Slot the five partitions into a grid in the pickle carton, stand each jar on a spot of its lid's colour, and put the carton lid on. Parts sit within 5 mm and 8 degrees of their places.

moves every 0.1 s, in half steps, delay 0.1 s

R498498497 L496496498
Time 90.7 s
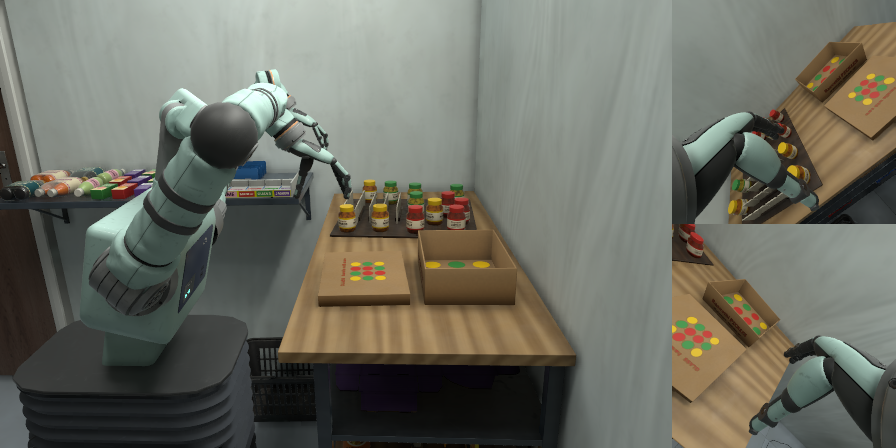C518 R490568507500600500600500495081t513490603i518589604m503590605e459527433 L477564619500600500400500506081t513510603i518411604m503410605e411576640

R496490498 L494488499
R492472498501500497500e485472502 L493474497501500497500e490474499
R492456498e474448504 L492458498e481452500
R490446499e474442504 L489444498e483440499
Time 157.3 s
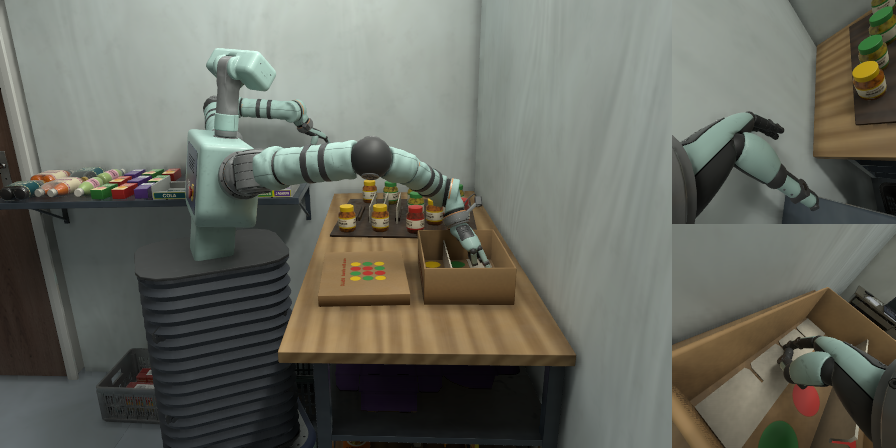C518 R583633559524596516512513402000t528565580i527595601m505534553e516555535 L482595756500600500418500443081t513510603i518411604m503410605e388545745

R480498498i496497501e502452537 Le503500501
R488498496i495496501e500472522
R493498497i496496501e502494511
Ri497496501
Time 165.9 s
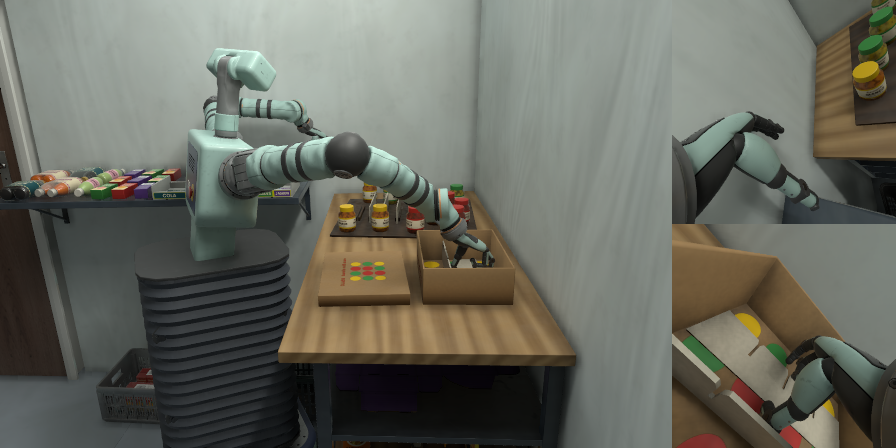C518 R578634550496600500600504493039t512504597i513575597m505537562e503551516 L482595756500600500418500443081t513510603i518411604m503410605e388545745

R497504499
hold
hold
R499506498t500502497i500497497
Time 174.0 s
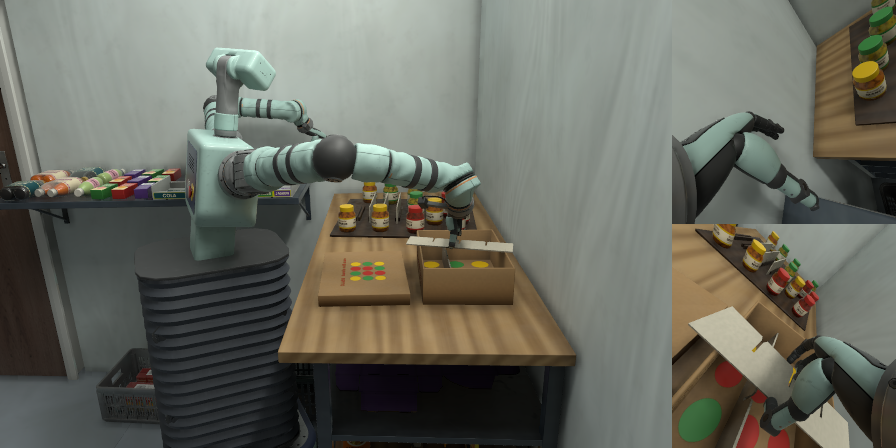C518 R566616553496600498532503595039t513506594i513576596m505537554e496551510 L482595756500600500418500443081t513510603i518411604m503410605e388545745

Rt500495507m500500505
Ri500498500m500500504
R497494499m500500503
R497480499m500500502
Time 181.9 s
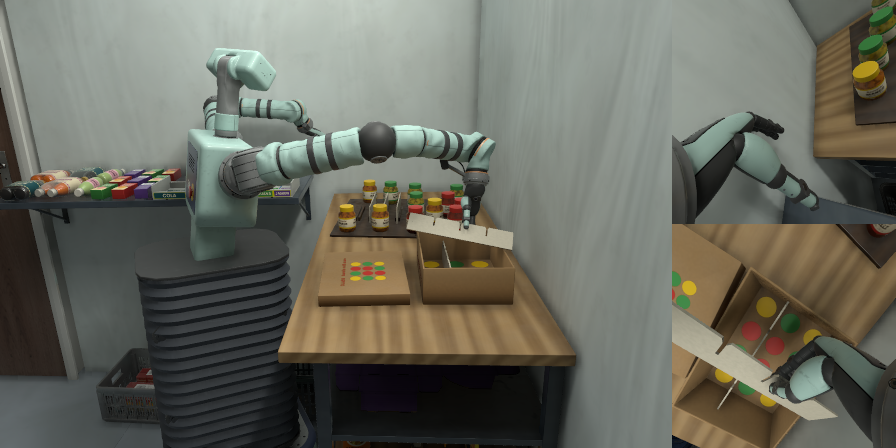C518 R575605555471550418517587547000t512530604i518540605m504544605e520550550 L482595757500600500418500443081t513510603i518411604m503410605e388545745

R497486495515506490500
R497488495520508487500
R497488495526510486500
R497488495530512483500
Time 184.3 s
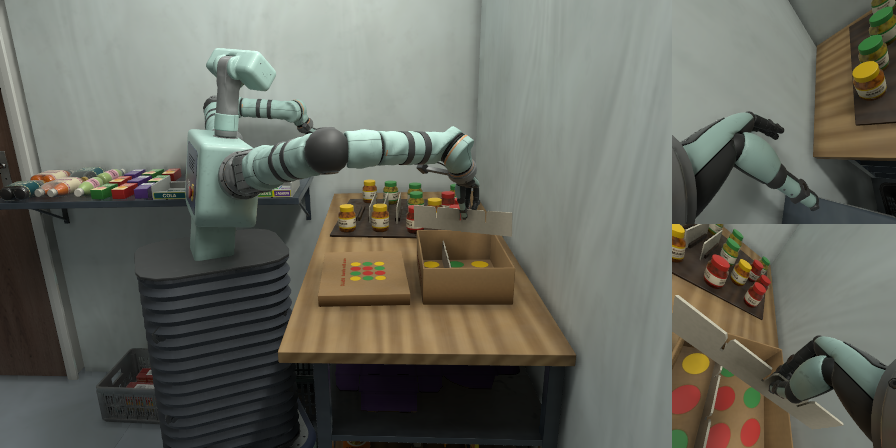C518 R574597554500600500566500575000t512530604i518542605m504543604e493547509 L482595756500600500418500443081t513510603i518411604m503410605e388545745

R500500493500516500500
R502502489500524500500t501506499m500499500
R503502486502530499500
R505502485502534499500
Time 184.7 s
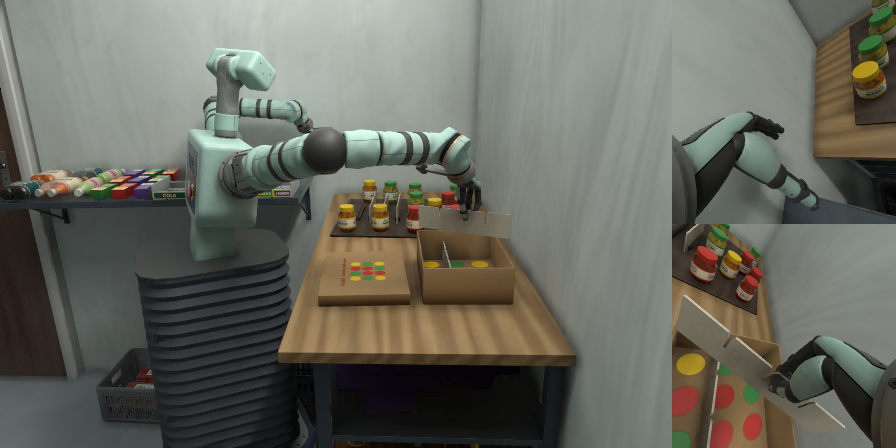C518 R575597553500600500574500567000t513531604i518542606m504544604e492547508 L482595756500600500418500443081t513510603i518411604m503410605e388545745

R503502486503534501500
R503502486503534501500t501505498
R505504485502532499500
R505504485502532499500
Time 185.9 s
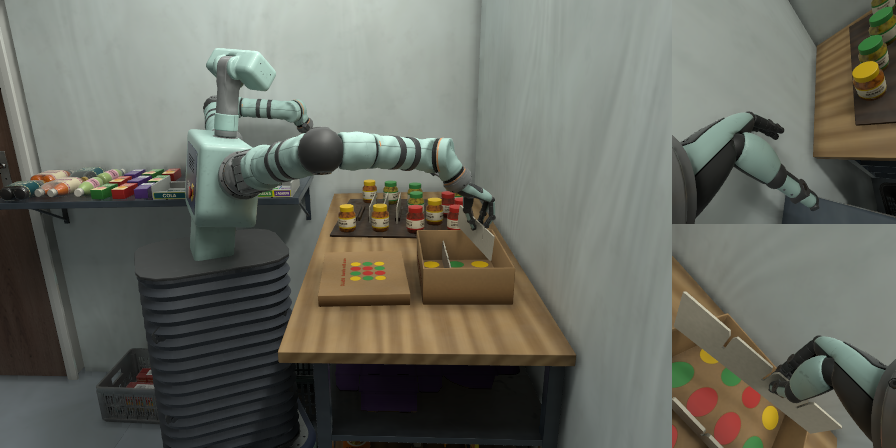C518 R579601544502600504600498499000t513531604i518542606m504544605e490546507 L482595756500600500418500443081t513510603i518411604m503410605e388545745

R499496498500502500500
hold
hold
R496502500500494493500
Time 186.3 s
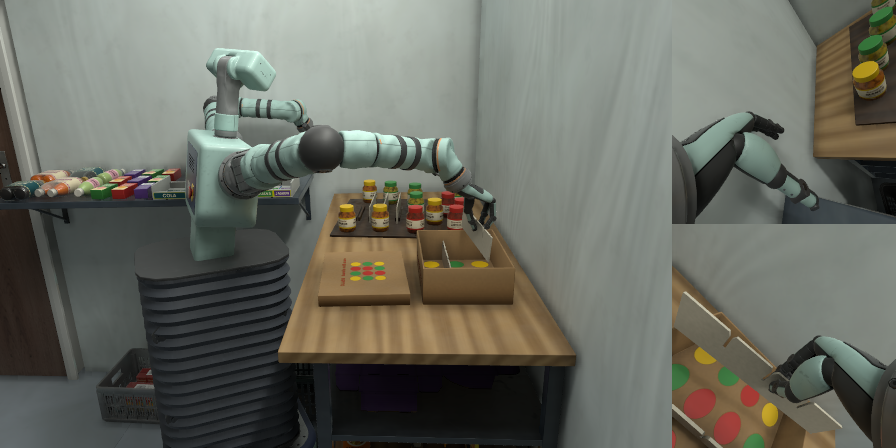C518 R579601543502600504600499495000t513531604i518542606m504544605e490545507 L482595756500600500418500443081t513510603i518411604m503410605e388545745

R494508502500488486500
R496516500501490487500
R497526499502494492500
R497540499500504496500
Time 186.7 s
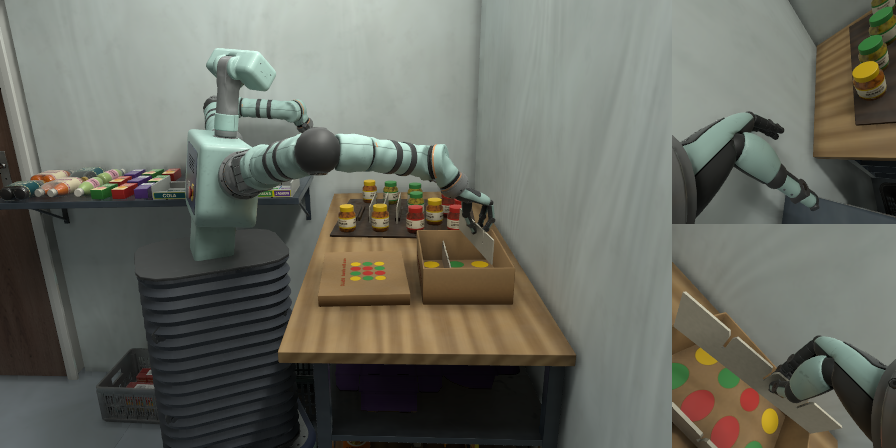C518 R579604544509600505600491501000t513531604i518542606m504544605e488546505 L482595756500600500418500443081t513510603i518411604m503410605e388545745

R496552500499514498500
R496560500500520500500
R494560499500520500500
R494548499500514500500
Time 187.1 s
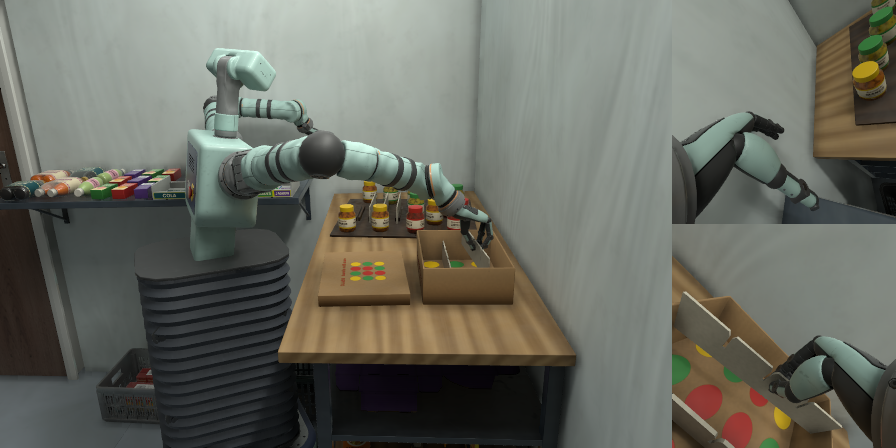C518 R579615544511599504599490492000t513531604i518542606m504544605e491549507 L482595756500600500418500443081t513510603i518411604m503410605e388545745

R496530498500508500500
R497520499
R497516499
R500508500
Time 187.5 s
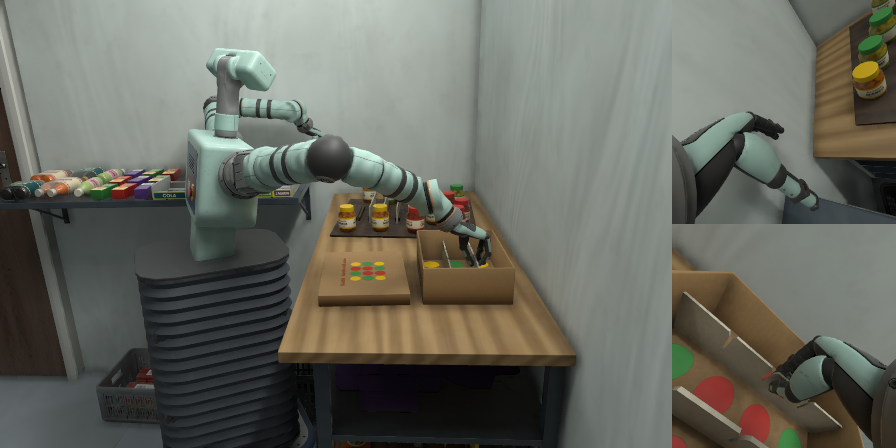C518 R578624543511599503598490485000t513531604i518542606m504544605e494551508 L482595756500600500418500443081t513510603i518411604m503410605e388545745

hold
R497498499
hold
Rt500504499i500498499
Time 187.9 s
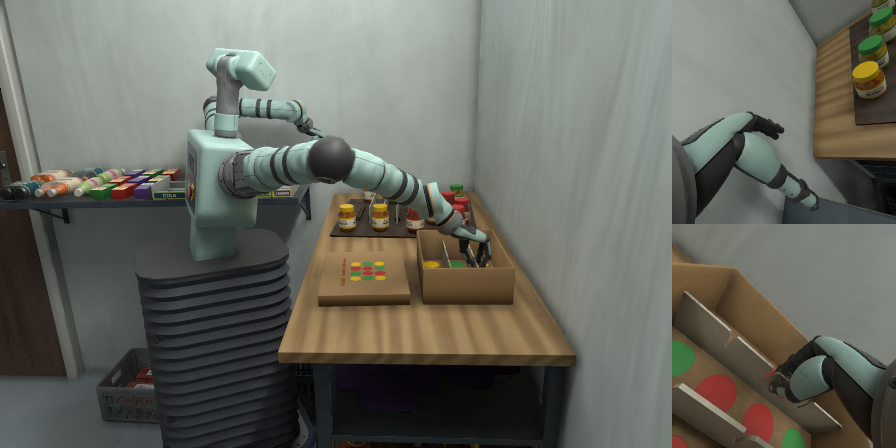C518 R578625543511599503598490485000t513531604i518542606m504544605e494551508 L482595756500600500418500443081t513510603i518411604m503410605e388545745

Rt500501500i500499500m500499500
Rt500499500i500501500m500501500
Rt500499500i500502501m500502500
Rt500499500i500503501m500503500
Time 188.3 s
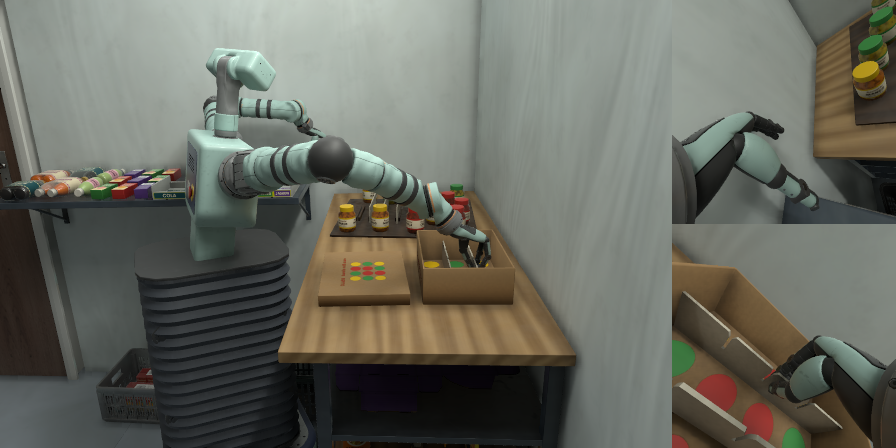C518 R578625544511599503598490485001t512529605i518542605m504544605e494551508 L482595756500600500418500443081t513510603i518411604m503410605e388545745

Rt500498500i500504501m500503500
Rt500495500i500509501m500507501
Rt500494500i500514501m500508501
Rt501497500i500513500
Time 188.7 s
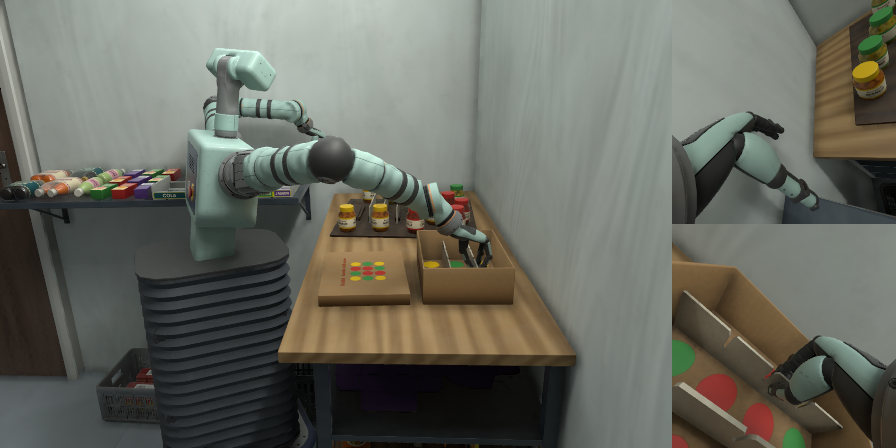C518 R578626543511599503598490485007t512527605i518545606m504548605e494551508 L482595756500600500418500443081t513510603i518411604m503410605e388545745

Rm500504500
hold
Ri500500498
hold
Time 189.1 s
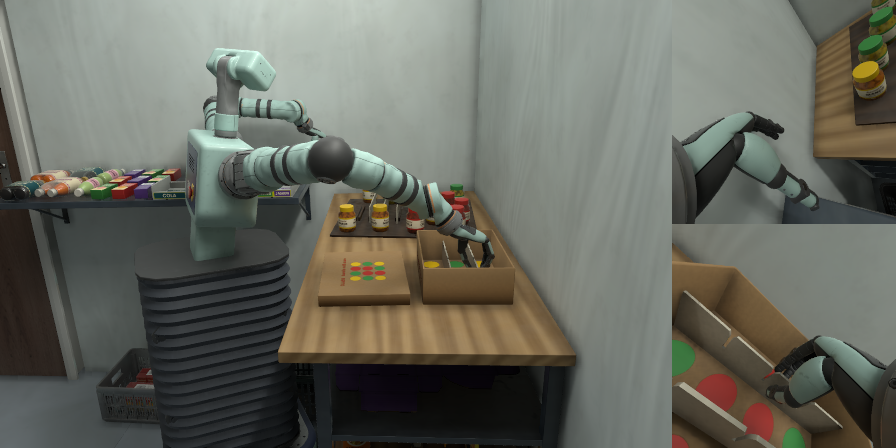C518 R578626543511599503598490485019t513524605i518557606m504554605e494551508 L482595756500600500418500443081t513510603i518411604m503410605e388545745

hold
hold
hold
hold
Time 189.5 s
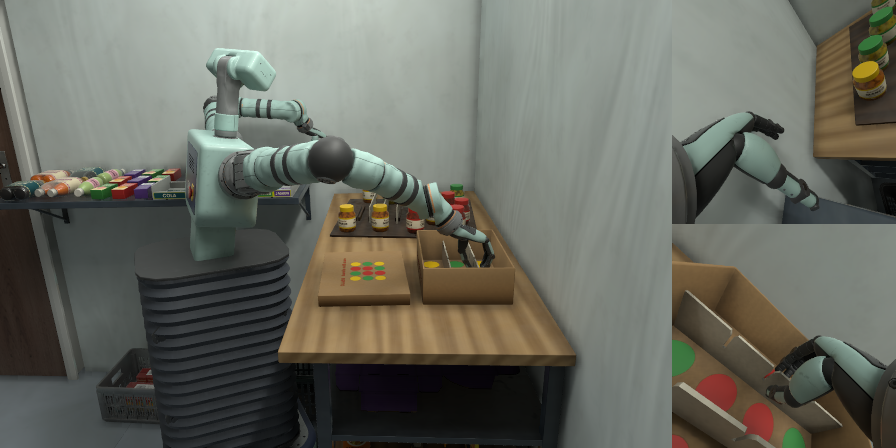C518 R578626543511599503598490485019t513524605i518555605m504555605e494551508 L482595756500600500418500443081t513510603i518411604m503410605e388545745

hold
R498496501500502500500
hold
hold
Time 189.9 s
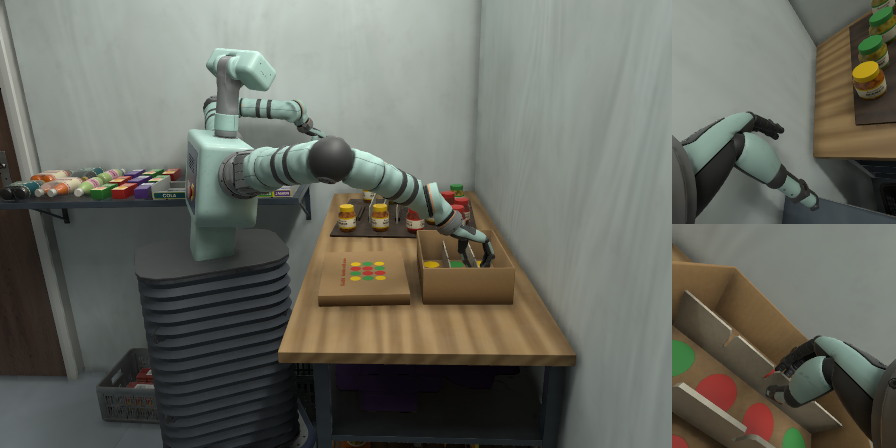C518 R578626544511599503598490485019t513524605i518555605m504555605e494551509 L482595756500600500418500443081t513510603i518411604m503410605e388545745

hold
R494498499t500498500i500502500m500502500
R492498498
hold
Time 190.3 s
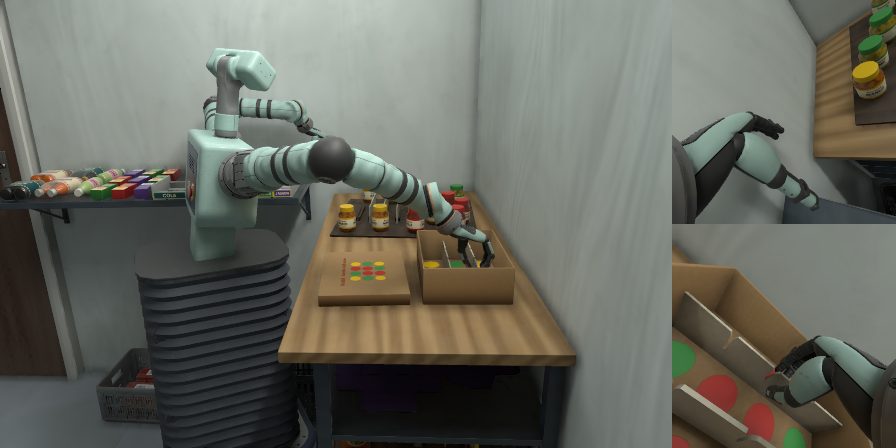C518 R578626544511599503598490485019t513524605i518555605m504555605e494551508 L482595756500600500418500443081t513510603i518411604m503410605e388545745

R497492499
R497470499
R497446499
R496430500
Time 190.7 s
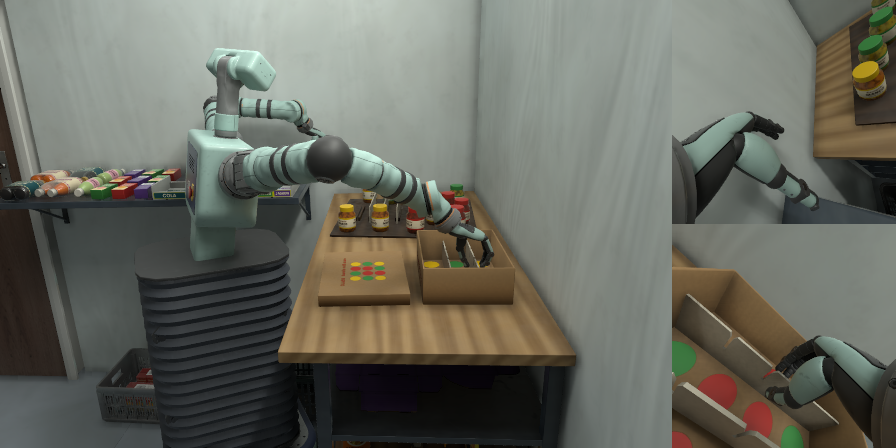C518 R577623544511599503598490485022t513522605i518557605m504557605e493550508 L482595756500600500418500443081t513510603i518411604m503410605e388545745

R495422508
R487428535
R475442566e508480512
R468466587
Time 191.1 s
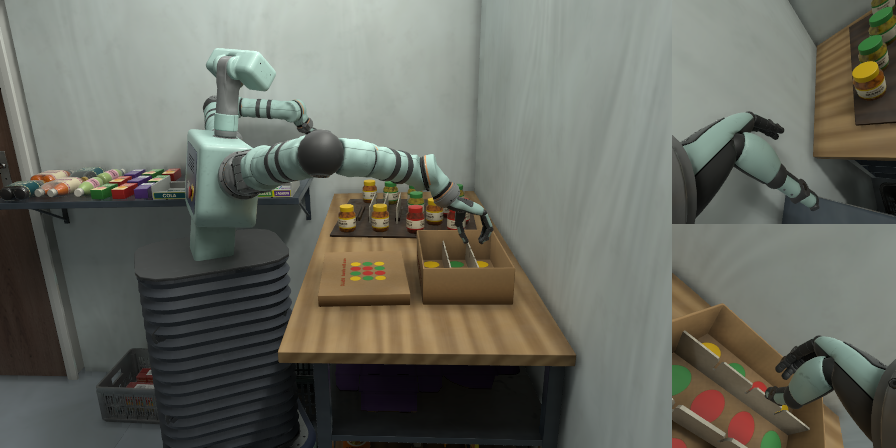C518 R576608547511599503598490485022t513522605i518557605m504557605e490547506 L482595756500600500418500443081t513510603i518411604m503410605e388545745

R465488601
R463498602499500503500
R463498602
R463498602499500503500e549484559
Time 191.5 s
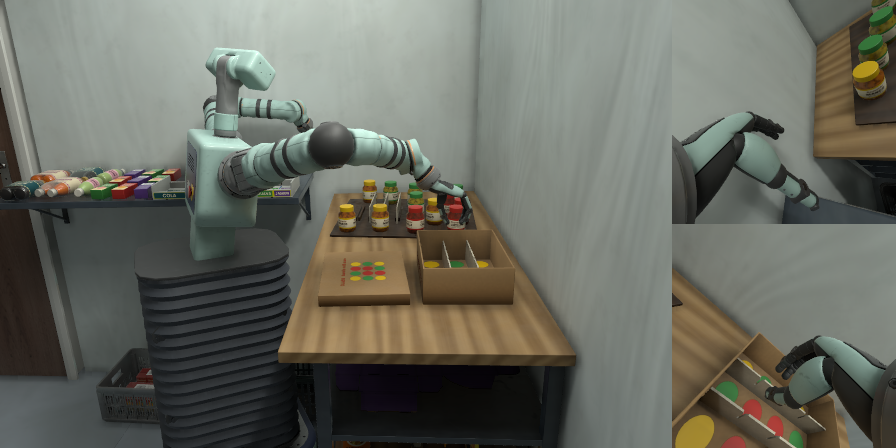C518 R568604568510599502598490484022t513522605i518557605m504557605e496544512 L482595757500600500418500443081t513510603i518411604m503410605e388545745

R463496602
R461496603
R461498603499500503500
R463498602
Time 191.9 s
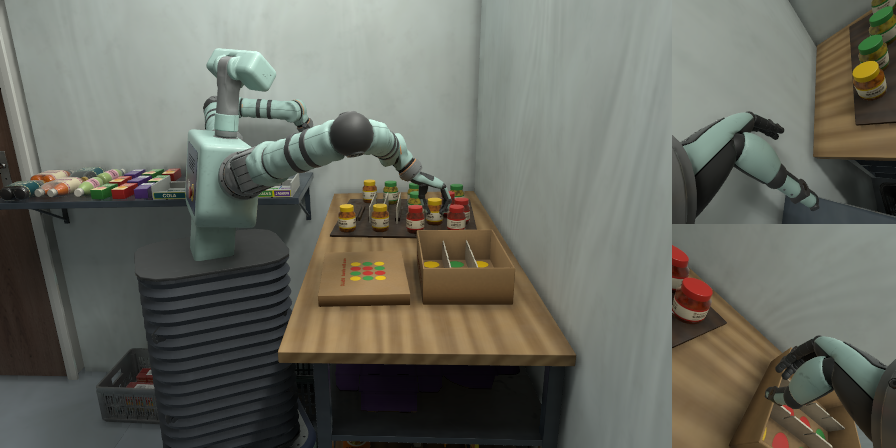C518 R560604591509600502598491484022t513522605i518557605m504557605e507541526 L482595757500600500418500443081t513510603i518411604m503410605e388546745

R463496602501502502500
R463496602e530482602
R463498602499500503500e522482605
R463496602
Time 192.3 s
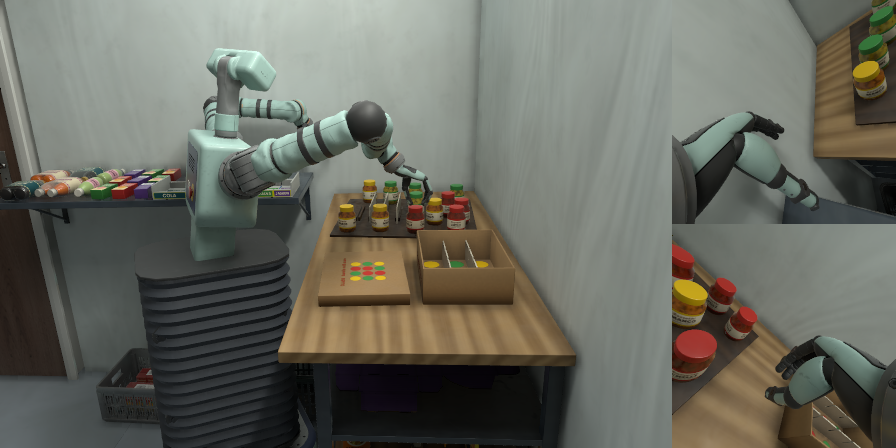C518 R552604614508600501598493483022t513522605i518557605m504557605e515537547 L482595757500600500418500443081t513510603i518411604m503410605e388546745

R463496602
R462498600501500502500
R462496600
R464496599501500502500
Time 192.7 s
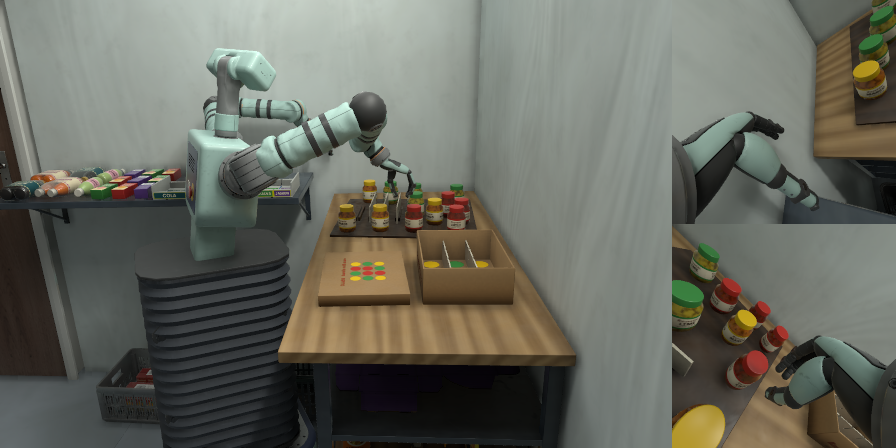C518 R544604638506600500598494483022t513522605i518557605m504557605e516535571 L482595757500600500418500443081t513510603i518411604m503410605e388545745

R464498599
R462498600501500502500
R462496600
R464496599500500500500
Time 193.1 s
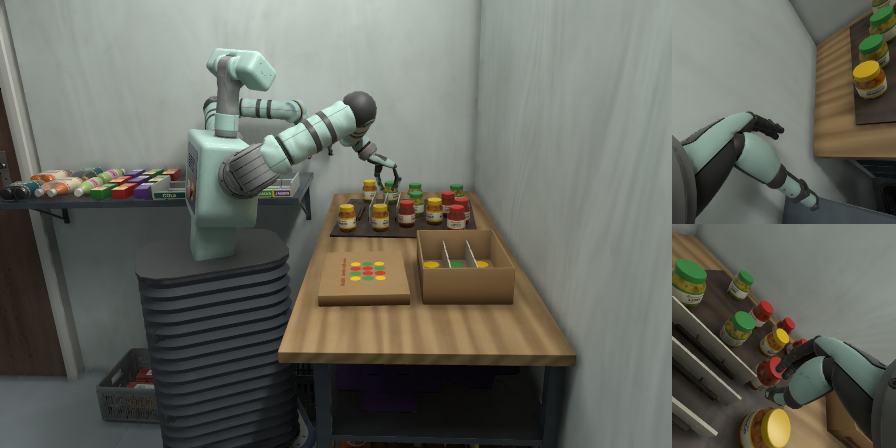C518 R536604661505600500598495483022t513522605i518557605m504557605e511536594 L482595757500600500418500443081t513510603i518411604m503410605e388545745

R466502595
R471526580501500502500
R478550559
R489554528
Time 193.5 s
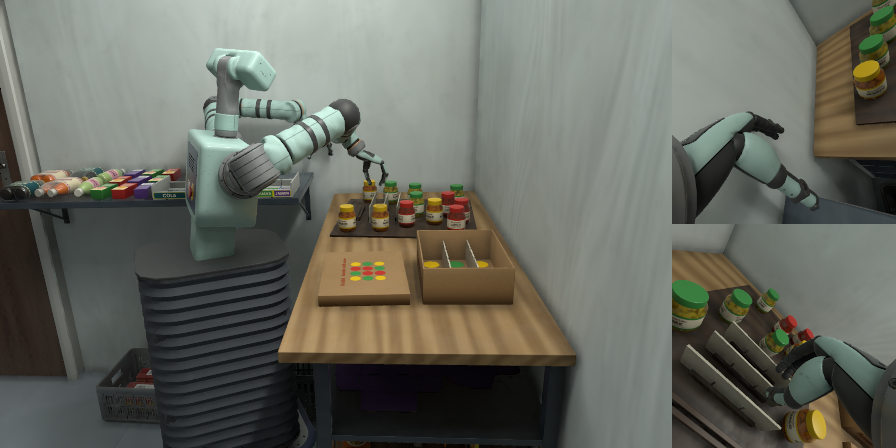C518 R528607682504600498598496482022t513522605i518557605m504557605e502543614 L482595757500600500418500443081t513510603i518411604m503410605e388545745

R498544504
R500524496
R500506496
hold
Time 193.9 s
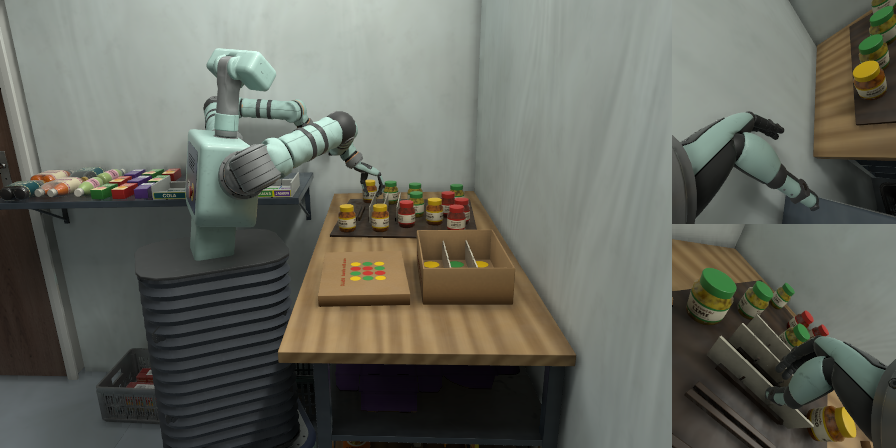C518 R527617686503600499598496482022t513522605i518557605m504557605e500551618 L482595757500600500418500443081t513510603i518411604m503410605e388545745

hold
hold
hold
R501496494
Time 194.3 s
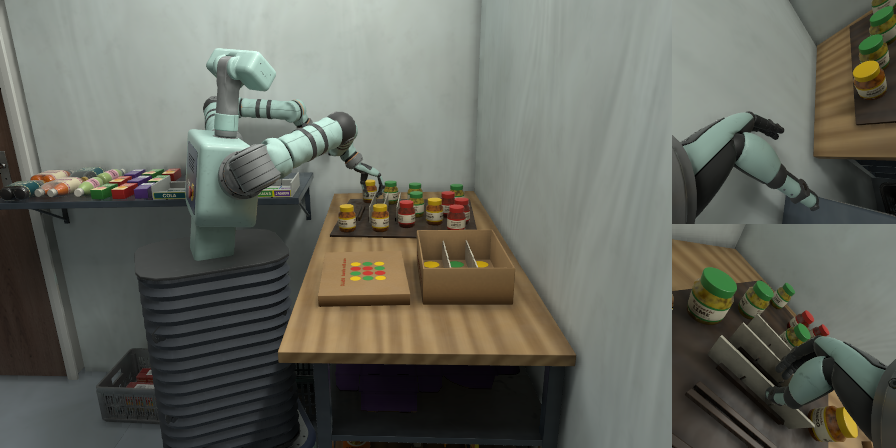C518 R527617686504600499598496482022t513522605i518557605m504557605e500551618 L482595757500600500418500443081t513510603i518411604m503410605e388545745

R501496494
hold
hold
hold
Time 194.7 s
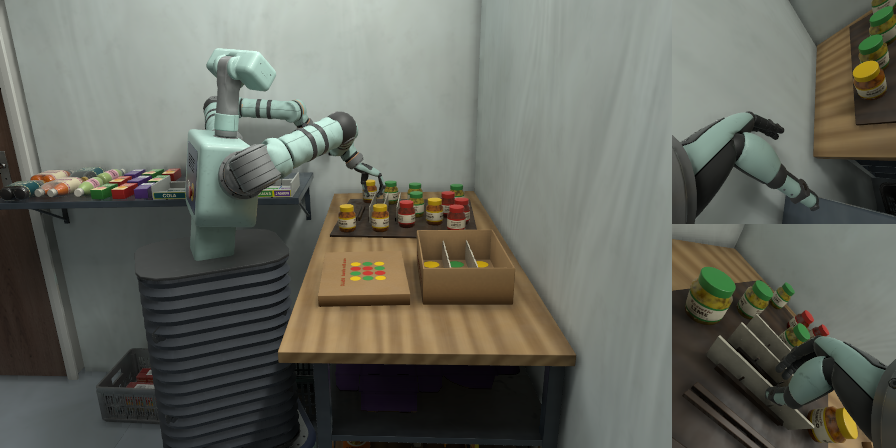C518 R527617686504600499598496482022t513522605i518557605m504557605e500551618 L482595757500600500418500443081t513510603i518411604m503410605e388545745

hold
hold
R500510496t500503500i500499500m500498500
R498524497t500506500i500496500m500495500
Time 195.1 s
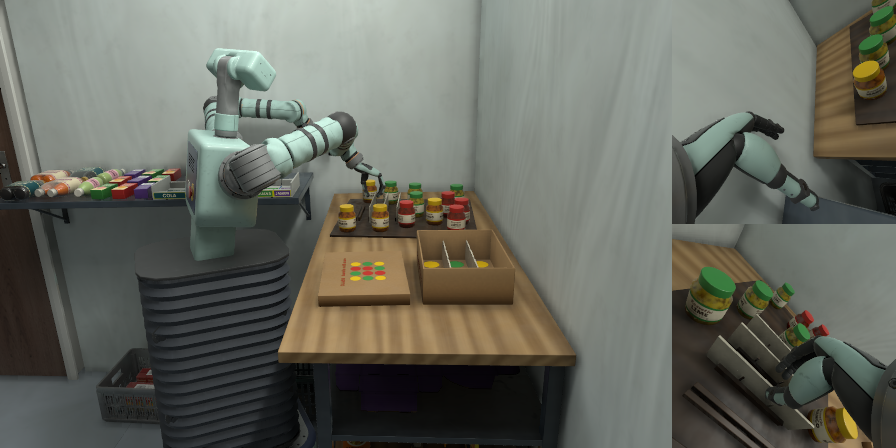C518 R527617686504600499598496482022t513522605i518557605m504557605e500551618 L482595757500600500418500443081t513510603i518411604m503410605e388545745

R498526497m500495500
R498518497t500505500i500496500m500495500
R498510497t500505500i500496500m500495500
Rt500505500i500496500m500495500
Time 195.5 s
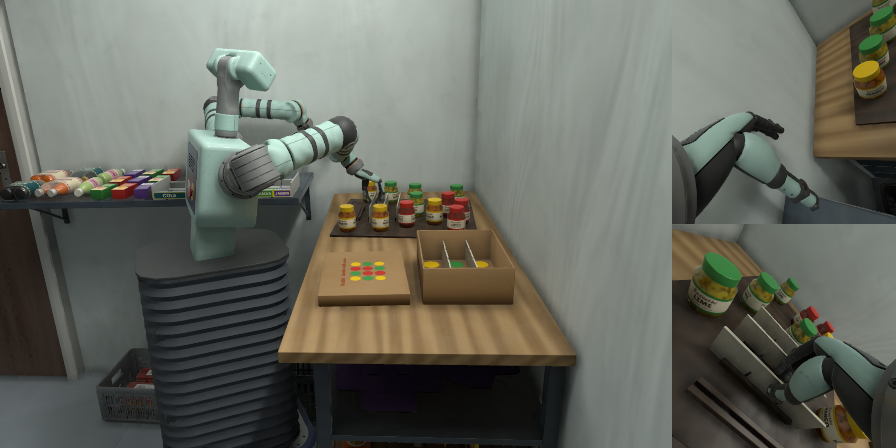C518 R527622686503600499598496482013t513527605i518553605m504552605e501554619 L482595757500600500418500443081t513510603i518411604m503410605e388545745

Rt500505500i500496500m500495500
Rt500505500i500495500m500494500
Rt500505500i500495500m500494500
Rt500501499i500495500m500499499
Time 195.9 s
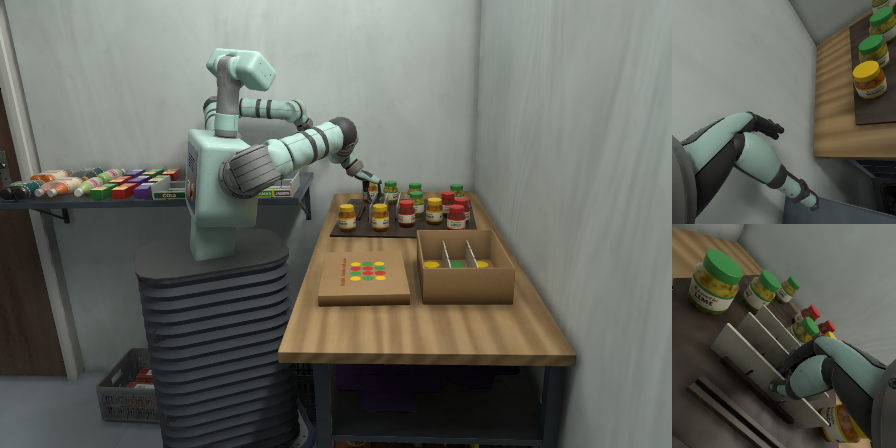C518 R527623686504600499598496482003t513532605i518548605m504546606e501555619 L482595757500600500418500443081t513510603i518411604m503410605e388545745

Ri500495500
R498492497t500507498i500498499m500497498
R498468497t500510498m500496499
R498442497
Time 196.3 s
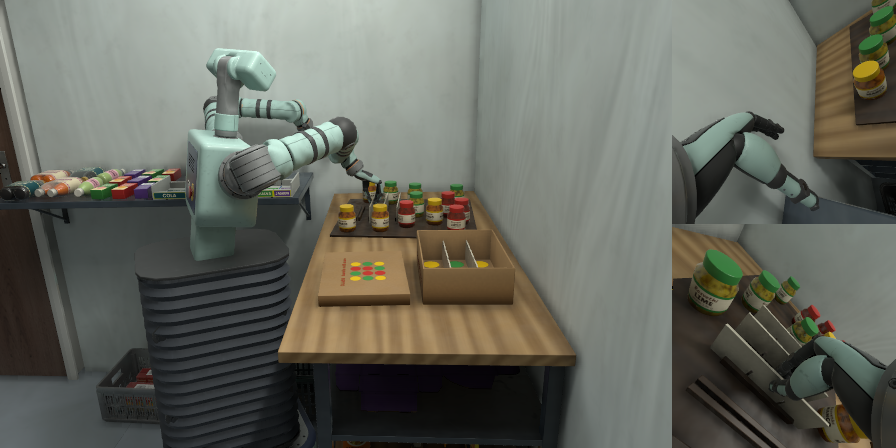C518 R527623686504600499598496482000t513532605i518545606m503545605e501554619 L482595757500600500418500443081t513510603i518411604m503410605e388545745

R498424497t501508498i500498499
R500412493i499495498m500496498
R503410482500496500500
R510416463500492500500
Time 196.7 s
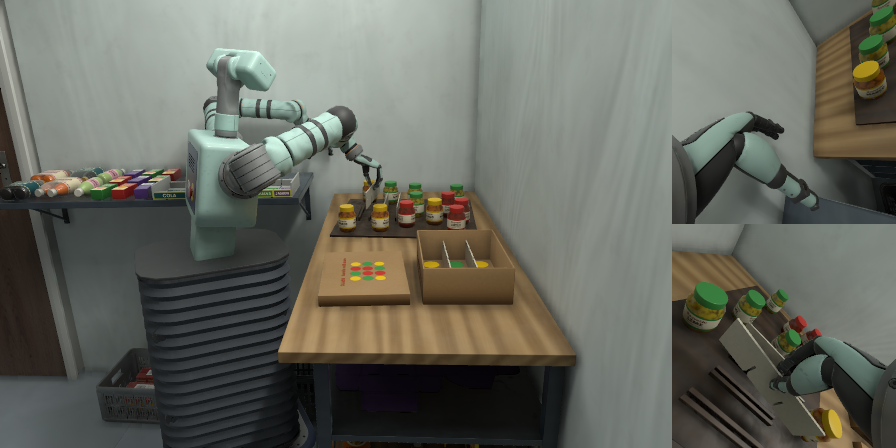C518 R527607685504600499598496482000t513534605i518547606m503545606e500545616 L482595757500600500418500443081t513510603i518411604m503410605e388545745

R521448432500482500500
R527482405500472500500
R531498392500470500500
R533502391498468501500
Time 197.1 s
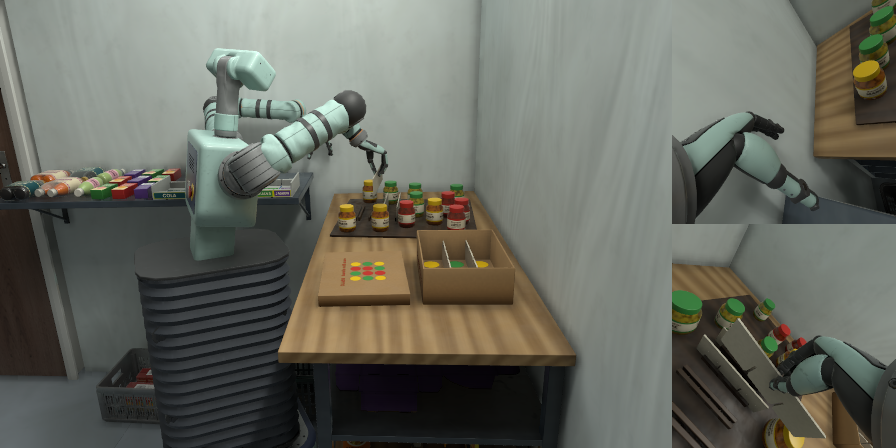C518 R531596672504600500600496496000t513534605i517546605m503545606e508535599 L482595757500600500418500443081t513510603i518411604m503410605e388545745

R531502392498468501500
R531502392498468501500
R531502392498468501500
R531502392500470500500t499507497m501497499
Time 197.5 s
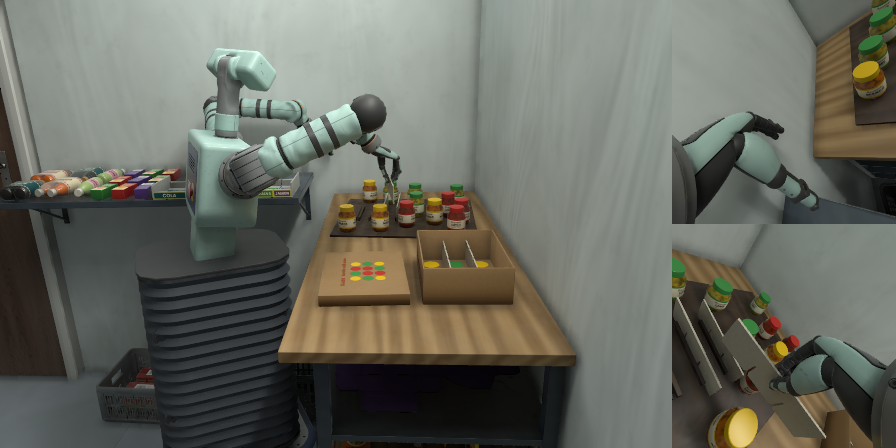C518 R539597649504600501598496521000t513534605i517546605m503544606e517537569 L482595757500600500418500443081t513510603i518411604m503410605e388545745

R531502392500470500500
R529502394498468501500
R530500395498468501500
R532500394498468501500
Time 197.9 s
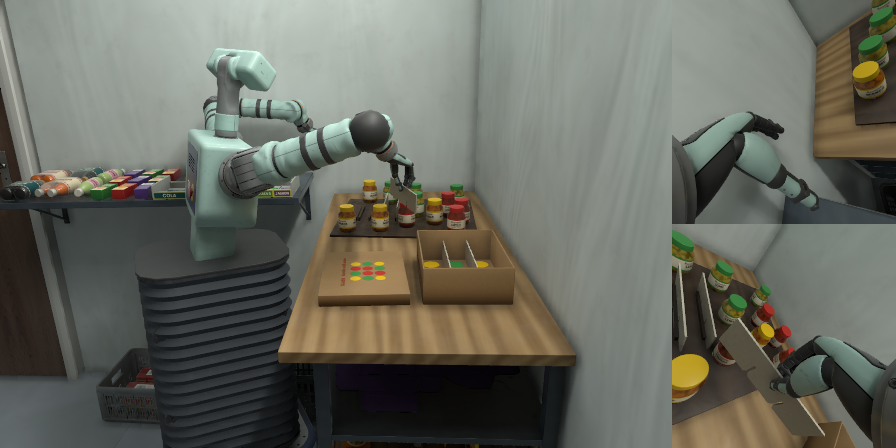C518 R546598625504600502590496544000t513534605i517546605m504545606e515544540 L482595757500600500418500443081t513510603i518411604m503410605e388545745

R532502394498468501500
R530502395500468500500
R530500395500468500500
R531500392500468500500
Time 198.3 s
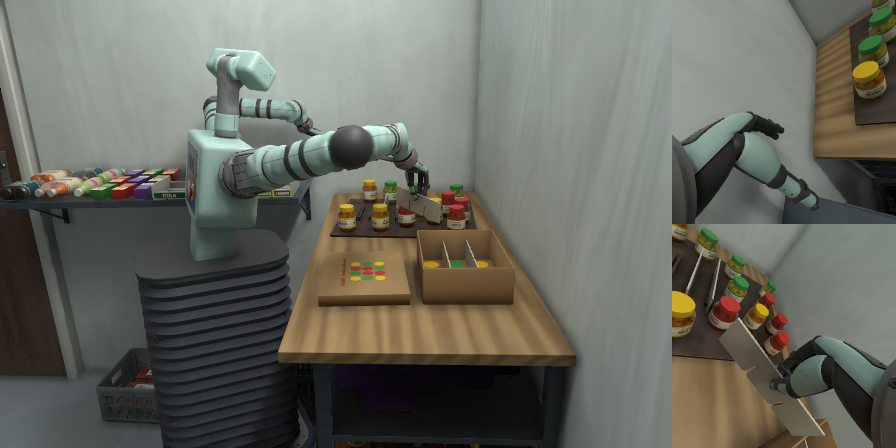C518 R553598602503600503577496564000t513534605i517546605m504545606e503548518 L482595757500600500418500443081t513510603i518411604m503410605e388545745

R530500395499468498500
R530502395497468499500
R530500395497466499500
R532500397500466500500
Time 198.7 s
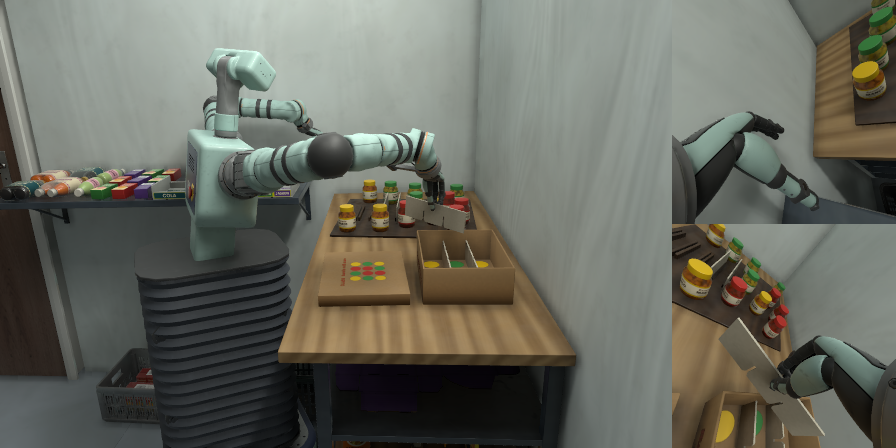C518 R561599579502600503559496580000t513534605i517546605m504545606e493549508 L482595756500600500418500443081t513510603i518411604m503410605e388545745

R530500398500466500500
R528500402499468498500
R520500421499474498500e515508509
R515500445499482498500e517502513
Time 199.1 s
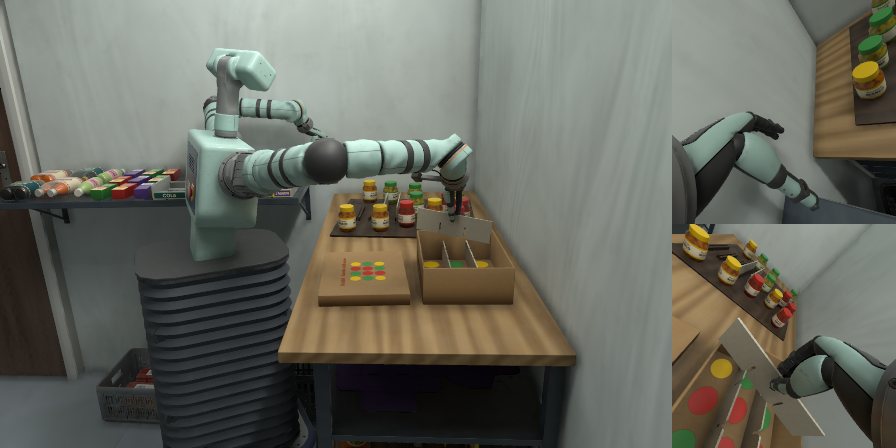C518 R568599556502600504537496593000t513534605i517546605m504545606e492552507 L482595756500600500418500443081t513510603i518411604m503410605e388545745

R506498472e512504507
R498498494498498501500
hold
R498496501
